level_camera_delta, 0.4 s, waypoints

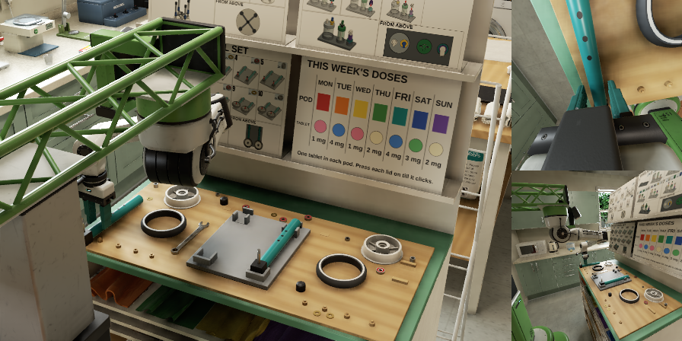R -420 1014 1596, 0 100 0, 87 0 -49, 42. Base. Camera 1059, 0 47 88, 100 -1 0

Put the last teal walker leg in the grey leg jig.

R500518499500500500460 B500500500
